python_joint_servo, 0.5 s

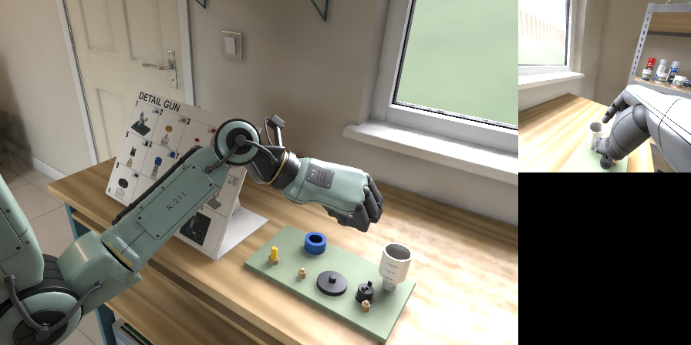R joints 7 1 120 -38 -71 69, 603 -182 175, 54 -13 -83, 24 -92 30, 20, tips 19 29 149, 20 84 150, 7 53 89, -13 48 80. Torso joints 692. Camera 85 -442 565, 62 61 -49, 71 -71 2
arm.servo_j([0.129, 0.014, 2.088, -0.659, -1.247, 1.205])
arm.gripper.move(0.020)
arm.move_thumb(0.019, 0.029, 0.149)
arm.move_index(0.020, 0.084, 0.150)
arm.move_middle(0.007, 0.053, 0.089)
arm.move_ring(-0.013, 0.048, 0.080)
torso.move(0.692)

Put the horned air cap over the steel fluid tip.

arm.servo_j([0.205, -0.040, 1.957, -0.684, -1.274, 1.574])
arm.gripper.move(0.021)
arm.move_ring(-0.013, 0.048, 0.079)
